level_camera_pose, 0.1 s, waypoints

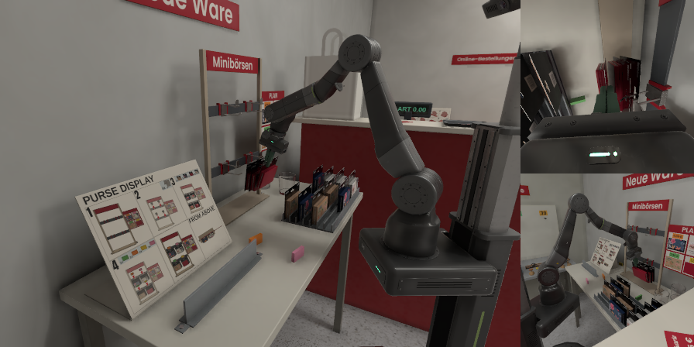R 30 322 1226, -28 95 15, -83 -32 46, 1. Base. Camera 524, 0 29 96, 100 -1 0
R508580557472595515417468546001 B500500500

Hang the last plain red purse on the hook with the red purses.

R506580558473595515417469546000
